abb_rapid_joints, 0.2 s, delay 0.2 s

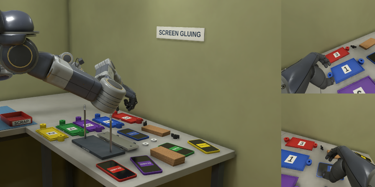R joints 11 64 -73 72 30 -68 78, 621 36 119, 7 32 -95, 98 -20 0, 38, tips 15 20 124, 24 73 125, 6 73 125, -10 40 66, -21 39 59. L joints 55 66 -74 68 75 -55 13, 630 296 120, 0 -36 -93, -100 -1 0, 38, tips 15 -20 124, 24 -73 125, 7 -73 125, -10 -40 66, -22 -39 60. Torso joints 582. Base. Camera -246 -1198 500, 60 77 -20, 79 -61 2
T_ROB_R: MoveAbsJ [10.6,63.9,-72.9,72.5,29.9,-67.7,77.9], vmax, fine, tool0;
T_ROB_R: g_MoveTo 37.8;
T_ROB_R: Set_thumb [15.2,20.4,124.2];
T_ROB_R: Set_index [23.8,73.0,125.4];
T_ROB_R: Set_middle [5.9,73.5,125.3];
T_ROB_R: Set_ring [-10.0,40.1,65.6];
T_ROB_R: Set_little [-21.1,38.9,59.3];
T_ROB_L: MoveAbsJ [55.1,65.8,-73.8,68.4,74.6,-54.8,12.7], vmax, fine, tool0;
T_ROB_L: g_MoveTo 38.1;
T_ROB_L: Set_thumb [14.8,-20.3,124.2];
T_ROB_L: Set_index [23.7,-73.3,125.2];
T_ROB_L: Set_middle [6.7,-73.4,125.1];
T_ROB_L: Set_ring [-10.0,-40.1,66.0];
T_ROB_L: Set_little [-21.6,-39.0,59.7];
Set_torso [582.2];
Set_base [0.0,0.0,0.0];

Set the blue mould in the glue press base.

T_ROB_R: MoveAbsJ [-3.8,63.7,-70.9,52.5,27.0,-56.1,84.4], vmax, fine, tool0;
T_ROB_R: Set_thumb [15.3,19.8,123.9];
T_ROB_R: Set_index [23.8,72.1,124.9];
T_ROB_R: Set_middle [5.9,72.9,124.9];
T_ROB_R: Set_ring [-10.0,40.2,65.4];
T_ROB_R: Set_little [-20.8,38.9,59.3];
T_ROB_L: MoveAbsJ [50.1,62.0,-70.0,55.1,80.7,-51.2,0.9], vmax, fine, tool0;
T_ROB_L: g_MoveTo 38.4;
T_ROB_L: Set_thumb [14.9,-20.0,124.2];
T_ROB_L: Set_index [23.8,-73.5,125.3];
T_ROB_L: Set_middle [6.8,-73.6,125.1];
T_ROB_L: Set_ring [-10.1,-39.8,66.3];
T_ROB_L: Set_little [-21.1,-39.1,58.8];
Set_base [0.0,0.1,0.0];
